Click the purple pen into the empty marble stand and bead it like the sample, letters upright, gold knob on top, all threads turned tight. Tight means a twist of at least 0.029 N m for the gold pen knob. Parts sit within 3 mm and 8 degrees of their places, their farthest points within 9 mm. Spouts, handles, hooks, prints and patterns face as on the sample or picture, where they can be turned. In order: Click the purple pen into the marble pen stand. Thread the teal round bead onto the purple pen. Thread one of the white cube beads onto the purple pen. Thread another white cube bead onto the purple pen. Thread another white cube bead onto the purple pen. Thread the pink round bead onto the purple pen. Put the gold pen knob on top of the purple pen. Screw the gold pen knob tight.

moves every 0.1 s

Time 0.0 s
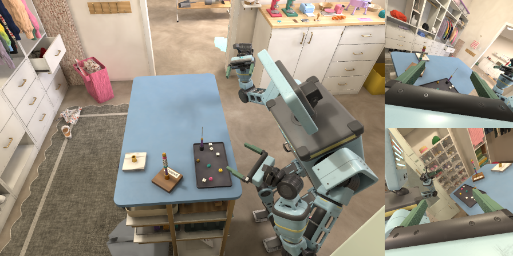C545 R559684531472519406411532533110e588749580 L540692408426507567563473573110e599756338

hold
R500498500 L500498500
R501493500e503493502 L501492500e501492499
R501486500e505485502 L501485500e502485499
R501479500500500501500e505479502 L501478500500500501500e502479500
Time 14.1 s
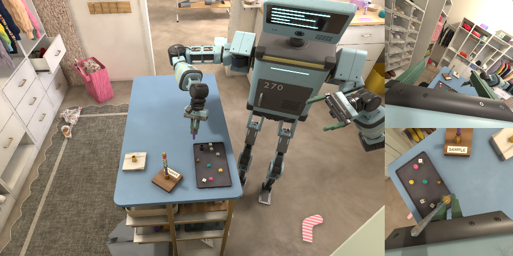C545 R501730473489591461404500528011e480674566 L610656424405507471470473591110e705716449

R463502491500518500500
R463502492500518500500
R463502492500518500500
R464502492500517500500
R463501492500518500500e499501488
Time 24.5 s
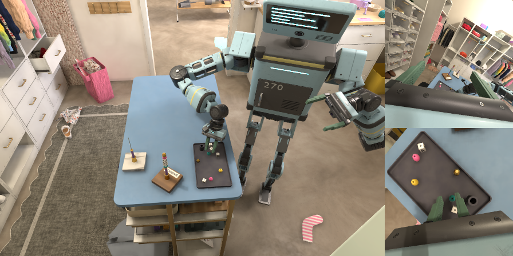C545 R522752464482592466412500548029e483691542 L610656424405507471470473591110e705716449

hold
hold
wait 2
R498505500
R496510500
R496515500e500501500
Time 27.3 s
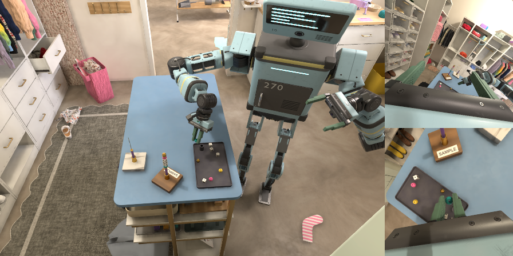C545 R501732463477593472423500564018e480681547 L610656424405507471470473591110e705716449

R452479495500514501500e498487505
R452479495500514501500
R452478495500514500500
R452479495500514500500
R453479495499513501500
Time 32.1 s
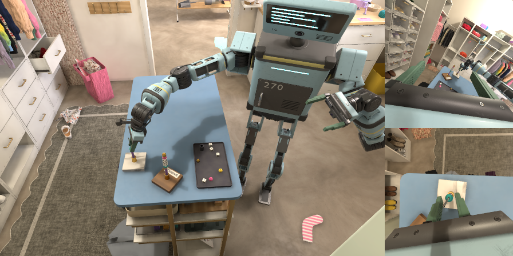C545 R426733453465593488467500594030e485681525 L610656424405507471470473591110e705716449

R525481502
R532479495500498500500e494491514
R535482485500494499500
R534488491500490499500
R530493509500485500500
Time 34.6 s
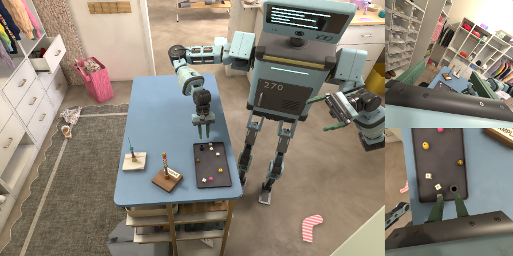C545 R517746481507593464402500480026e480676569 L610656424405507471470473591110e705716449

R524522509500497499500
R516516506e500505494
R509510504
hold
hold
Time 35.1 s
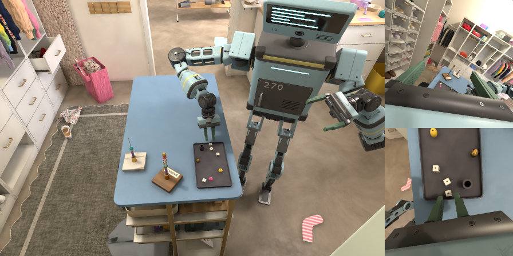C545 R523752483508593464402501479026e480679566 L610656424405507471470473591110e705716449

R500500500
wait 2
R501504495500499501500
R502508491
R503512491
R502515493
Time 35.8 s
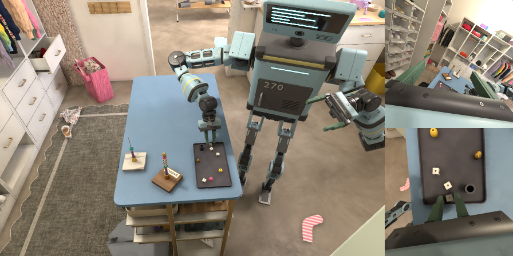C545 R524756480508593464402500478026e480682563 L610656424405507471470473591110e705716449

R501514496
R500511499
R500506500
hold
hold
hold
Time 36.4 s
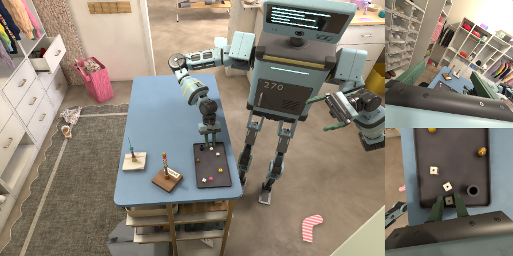C545 R524760479508593464402500478026e481684561 L610656424405507471470473591110e705716449

R500500500500500500484
hold
hold
hold
R500496500
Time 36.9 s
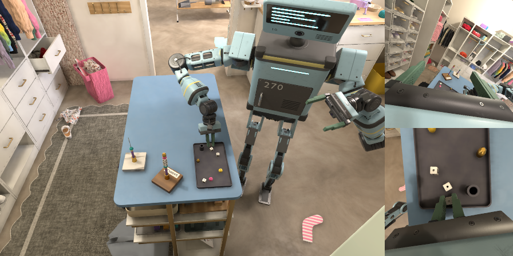C545 R524760479508593464402500478015e481684561 L610656424405507471470473591110e705716449

R500491500
R499481500
R499470499
R495462498500503500500
R489460496500507500500
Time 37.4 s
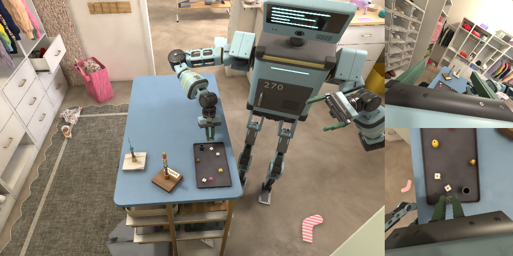C545 R523748479507593463402500480015e480680563 L610656424405507471470473591110e705716449

R482465495500512500500
R477475493500515500500
R473482492500517500500
R472486491500518500500
R472488492500519500500
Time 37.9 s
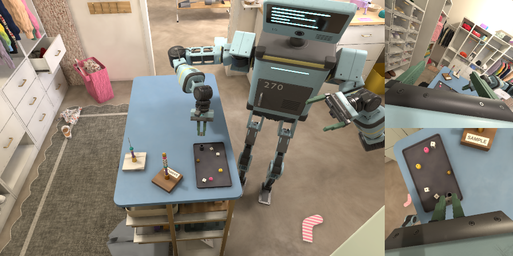C545 R509734475496593463401500511015e480675565 L610656424405507471470473591110e705716449

R472489492500518500500
R472489492500518500500
R473489492500518500500
R473489492500518500500
R472488492500519500500
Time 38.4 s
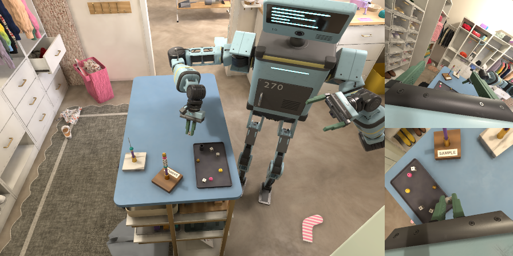C545 R494728470484593467410500544015e479675563 L610656424405507471470473591110e705716449

R472489493500519501500e499497490
R473489493500518501500
R473488493500518500500
R472488493500518500500
R473489493500518500500
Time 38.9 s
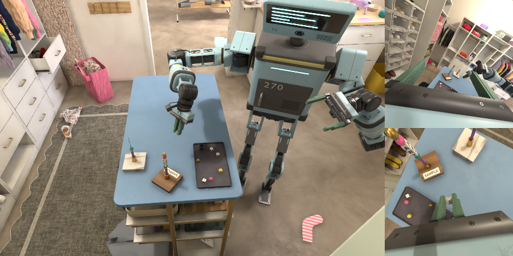C545 R481722467474593473428500569015e479675557 L610656424405507471470473591110e705716449

R473489493500518500500
R473489493500518501500
R473489493500518501500
R473488493500518500500
R474488493500518500500
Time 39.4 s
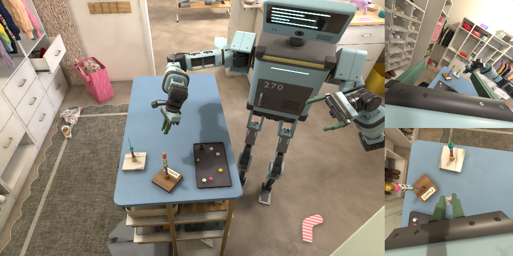C545 R465716463466593485458500591015e479675548 L610656424405507471470473591110e705716449

R473488493500518500500
R473489493500518501500
R471490493500517501500
R468491492500517500500
R464492491500514500500
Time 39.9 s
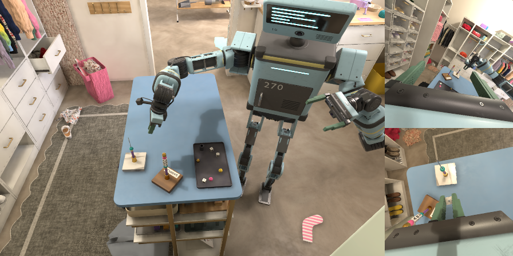C545 R449710458464593497490500599015e481674536 L610656424405507471470473591110e705716449

R462496490500510501500
R463500490500506501500
R465502490
R470502492
R478501494
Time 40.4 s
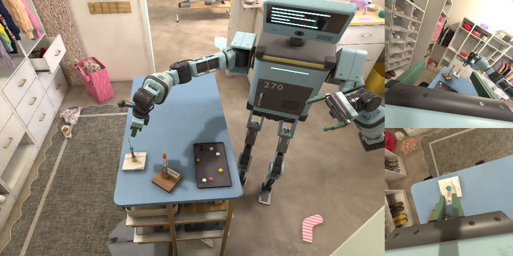C545 R432710454463593500498499600015e485672522 L610656424405507471470473591110e705716449

R487501497500500501500
hold
hold
hold
hold
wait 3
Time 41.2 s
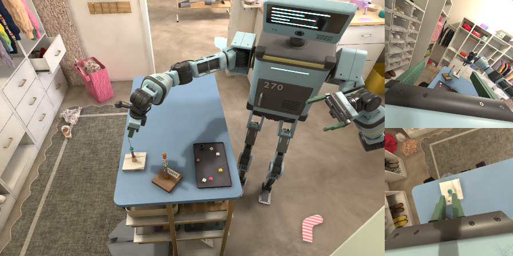C545 R429710453463593500498499600015e487671520 L610656424405507471470473591110e705716449

R496501499
R491502499
R489503499
R490505499
R494506499
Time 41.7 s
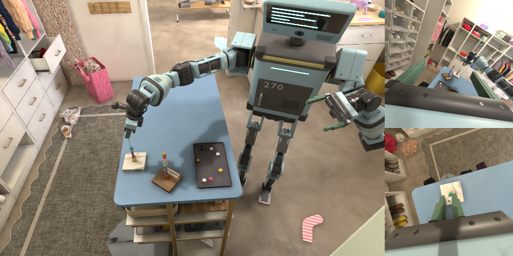C545 R424712453463593500498499600015e488670516 L610656424405507471470473591110e705716449

R498508500
R500511500
R500514500
R500521500500499500500
R500526500
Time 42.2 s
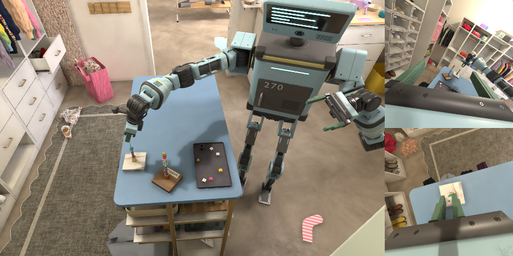C545 R424719453463593500497499600015e489674516 L610656424405507471470473591110e705716449

R500528500
R500525500
R500519500
R500512500
R500505500
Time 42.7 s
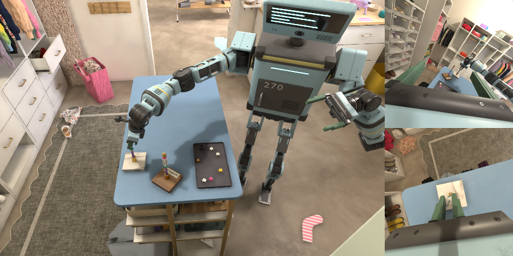C545 R424731453463593500497499600015e489679516 L610656424405507471470473591110e705716449

hold
hold
R500500500500500500515
hold
hold
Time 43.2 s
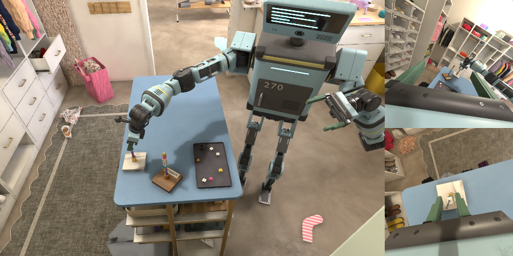C545 R424731453463593499497499600030e489679516 L610656424405507471470473591110e705716449

hold
R503498500
R507494500
R515487503
R524481508
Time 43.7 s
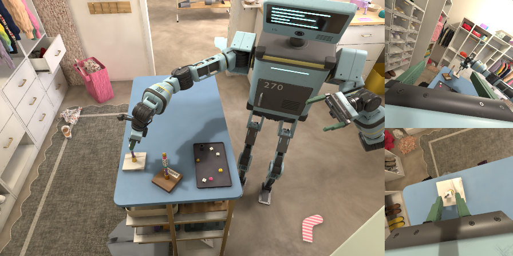C545 R427728453462593499497499600030e487679520 L610656424405507471470473591110e705716449

R528481519500500500495
R529487531500498500500
R532496533500496499500
R542505523500494499500
R550511512500492499500e495498528
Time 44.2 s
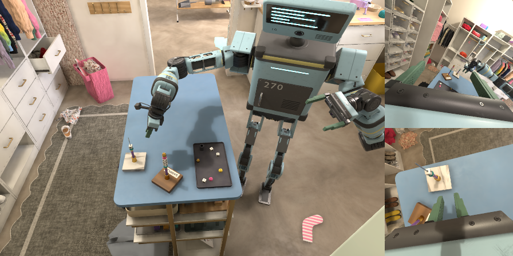C545 R448724466462592496490500599025e480678543 L610656424405507471470473592110e705716449

R554514506500490499500
R554515504500490499500
R554514504500490499500
R554515504501491499500
R554515504501491500500
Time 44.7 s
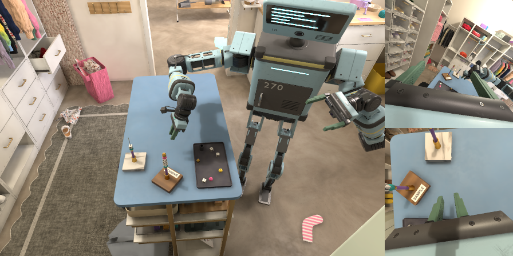C545 R473730469464593490474500597025e480679550 L610656424405507471470473592110e705716449

R554514504500490500500
R554514504500490499500
R554515505500491499500
R552515504500491499500e503509487
R550516504500491500500
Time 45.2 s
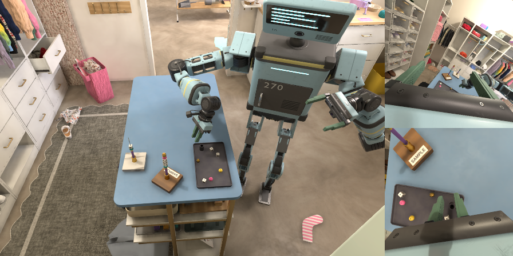C545 R505739471466593483456500590025e481685546 L610656424405507471470473591110e705716449

R547517503500493500500
R542521504501495499500
R535523503501497500500
R528521502500498500500
R519516502
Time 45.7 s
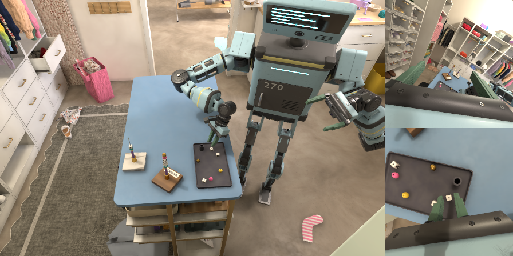C545 R524750473468593481449500586025e485694536 L610656424405507471470473591110e705716449

R511510502
R505505501
hold
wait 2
R499500500
hold
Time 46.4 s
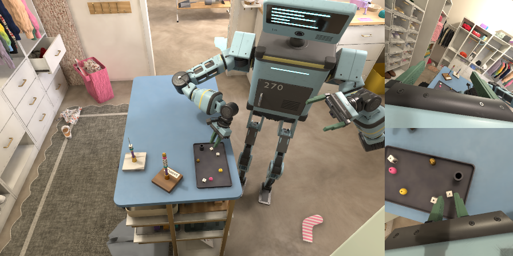C545 R526751474468593481449500586025e486696535 L610656424405507471470473591110e705716449

hold
hold
R497505498
R493510496
R492514497
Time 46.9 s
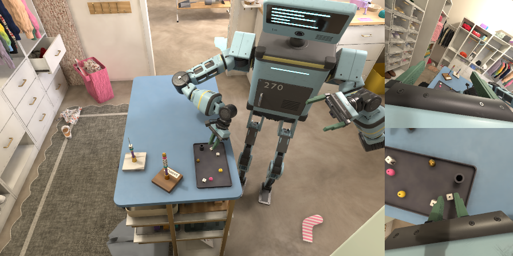C545 R524754472468593481450500586025e486697536 L610656424405507471470473591110e705716449

R494516498
R497515499
R499512499
hold
R500502500
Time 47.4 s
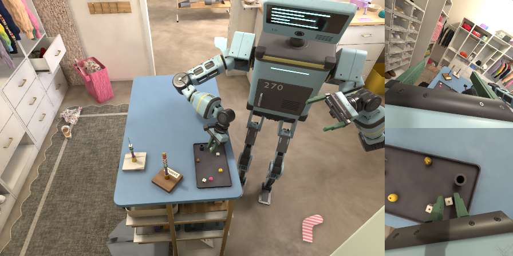C545 R523760472468593481449500586025e487699537 L610656424405507471470473591110e705716449

hold
hold
R500500500500500501485
hold
R501500500500500500500
hold
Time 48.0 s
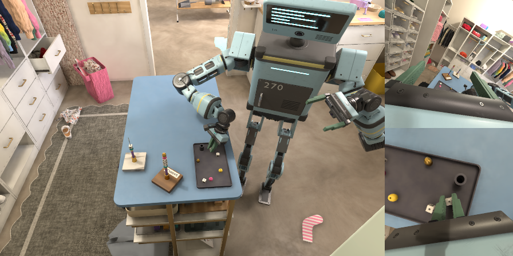C545 R523760472467593481450500586015e487699537 L610656424405507471470473591110e705716449

R500496500
R500491500e498493498
R499481499
R498470499
R493463499501502500500
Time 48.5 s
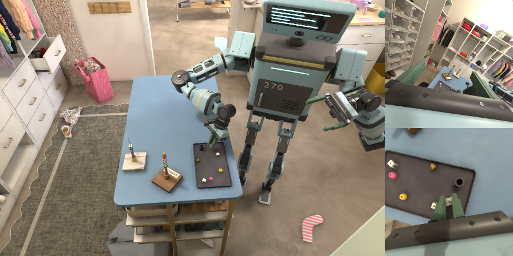C545 R523750472467593481450500586015e486695536 L610656424405507471470473591110e705716449

R485460498500504500500
R475463495500505500500
R465468493500506500500
R458473491500508500500
R454477491500509500500
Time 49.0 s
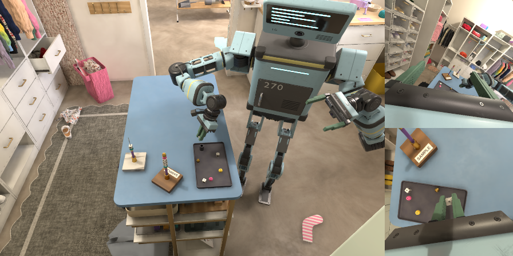C545 R505733468466593485460500592015e482686540 L610656424405507471470473591110e705716449

R452480491500509500500
R452480490500509500500e496486505
R451479490500510500500
R452479490500510500500
R452479491499509501500
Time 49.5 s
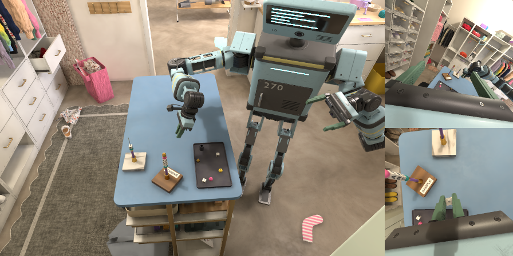C545 R479722463464593492477500597015e480679542 L610656424405507471470473591110e705716448

R452480491499509501500
R453480490500509501500
R453480490500509500500
R453483490500508500500
R455486491500507501500
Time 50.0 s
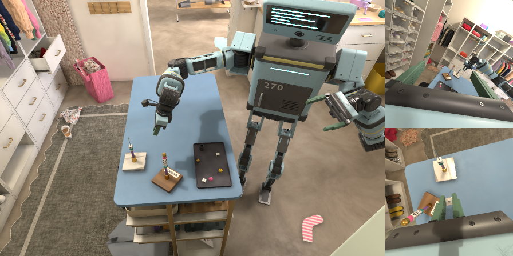C545 R454712458464593498493500600015e481676535 L610656424405507471470473591110e705716448

R457490492500505501500
R459494492500503501500
R462498492499502501500
R464501492
R470502494
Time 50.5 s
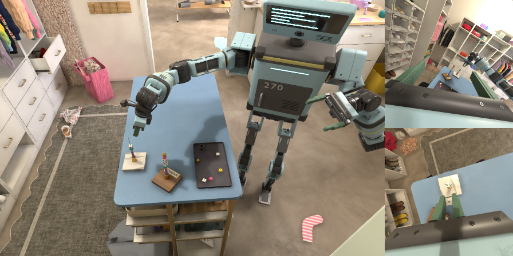C545 R433710454464593499498500600015e484673524 L610656424405507471470473591110e705716448

R479502495
R487502497
hold
hold
hold
hold
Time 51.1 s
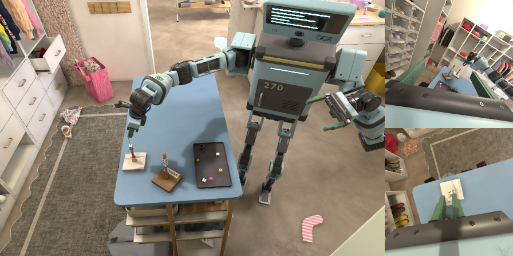C545 R428710453463593499498500600015e486672520 L610656424405507471470473591110e705716448

hold
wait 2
R495500500
R490501499
R489504499
R490506500
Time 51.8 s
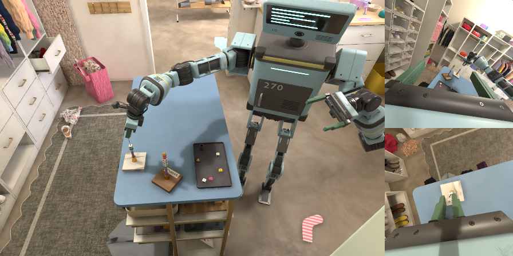C545 R425711453463593499498500600015e488671517 L610656424405507471470473591110e705716449

R494507500
R498508500
R500513500
R500518500
R500524500
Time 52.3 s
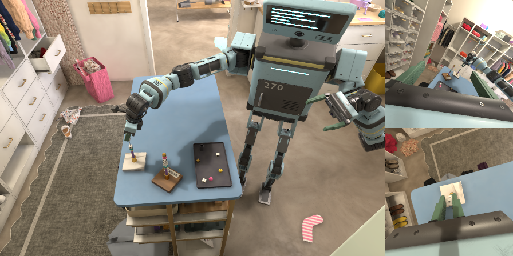C545 R424717453463593499498500600015e488673516 L610656424405507471470473591110e705716449

R500526500
R500522500
R500513500
R500506500
hold
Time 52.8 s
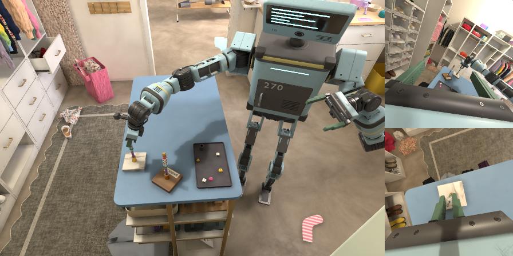C545 R423727453463593499498500600015e488677516 L610656424405507471470473591110e705716448

hold
hold
R500500500500500500515
hold
hold
hold
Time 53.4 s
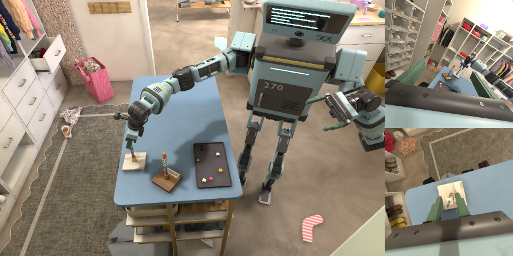C545 R423727453463593499498500600030e489677516 L610656424405507471470473591110e705716449

R503498500
R507494500
R514488502
R522482507
R526482517501499500500
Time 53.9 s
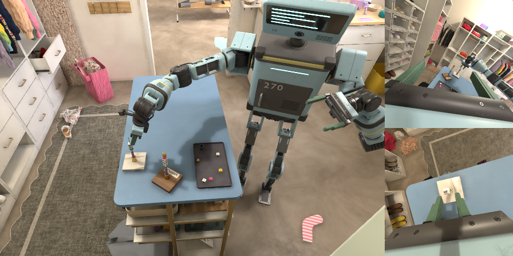C545 R431721455462593499497500600030e485677523 L610656424405507471470473591110e705716449

R524487532501498500500
R525497538500495500496
R532508535500490499500
R540516528500487499500
R543520523500485499500
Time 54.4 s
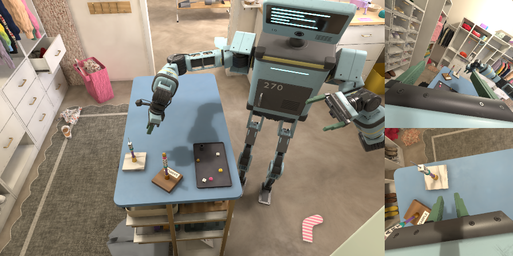C545 R448723472462592493482500598026e479677550 L610656424405507471470473592110e705716449

R543522521501485499500
R543522521501485499500
R543522520500484500500
R544522520500484500500
R544522520500484499500
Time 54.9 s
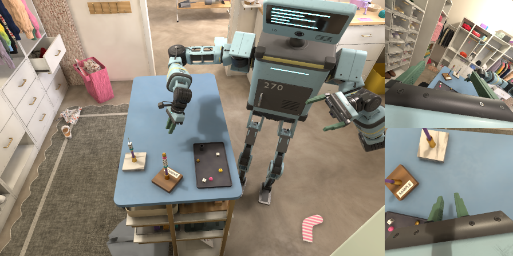C545 R471735483466592483454499589026e480674567 L610656424405507471470473592110e705716449

R543522520500485499500
R541521520500485500500
R538519518500486500500
R531515515501489499500
R520510509501493499500
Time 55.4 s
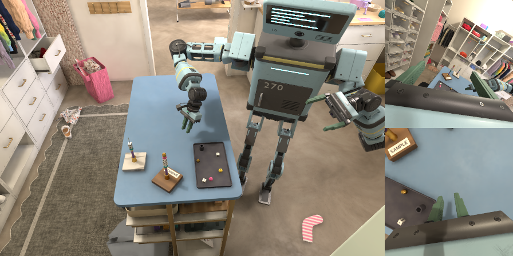C545 R491744492471593476434499575026e481671575 L610656424405507471470473591110e705716449

R510506505500496500500
R504503502
hold
hold
B502500504
B509502517
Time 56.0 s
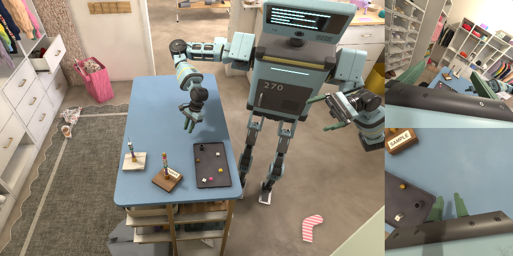C545 R493745493472593475432500574026e481671575 L611656424405507470470473591110e705716449

B518504534
R500500497 B526505549
B532506560
B535508565
B534508564
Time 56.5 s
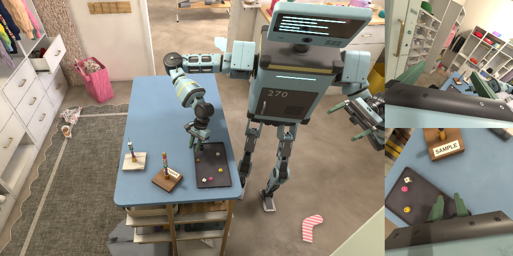C545 R502745455477593470420500560026e476671534 L630656409412507453453473584110e719716451

B530507557
B524505546
B515503531
B506501513
hold
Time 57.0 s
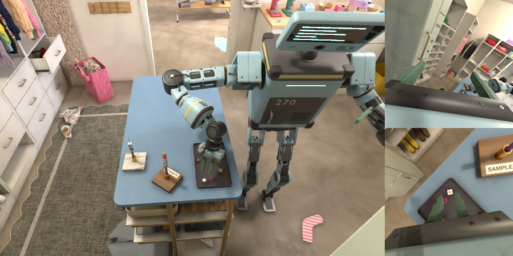C545 R515745426482593467412499548026e477671501 L649656399420507441441473576110e730716455

hold
hold
hold
hold
hold
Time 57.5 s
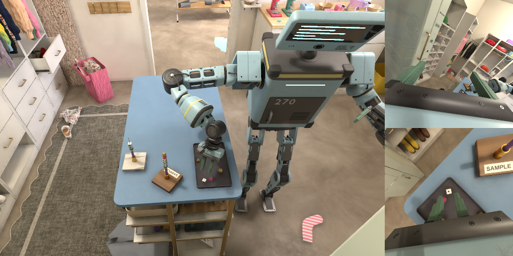C545 R515745427482593467412499548026e477671502 L648656400420507441442473577110e730716455

hold
R499504498
R498509496
R497514493
R497518491500499500500
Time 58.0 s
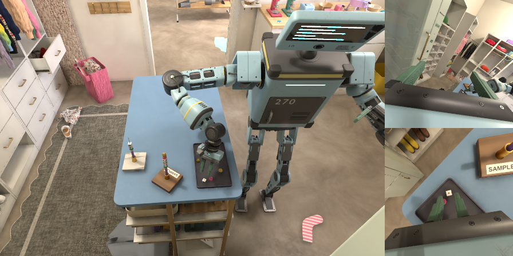C545 R514748426482593467412499548026e477673500 L648656400420507441442473577110e730716455

R497519491
R497518493
R498517495
R498515498
R500512499
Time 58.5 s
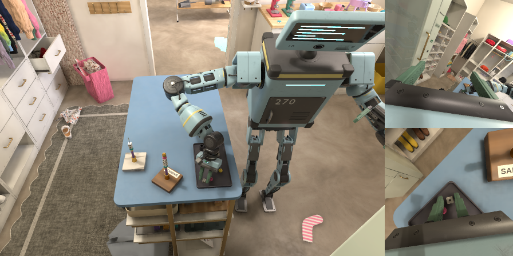C545 R513757422482593467412499547026e478678496 L648656400420507441442473577110e730716455

R500508500
R500504500
hold
hold
R500500500500500500484
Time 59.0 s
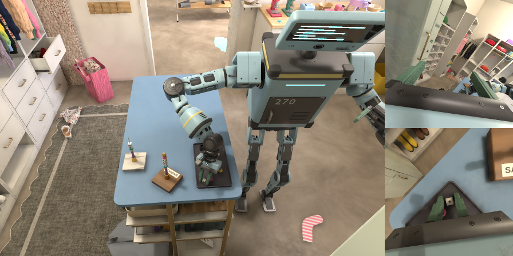C545 R513760422482593467412499547026e478679496 L648656400420507441442473577110e730716455

hold
hold
hold
R500499500
R500494500
R500487500
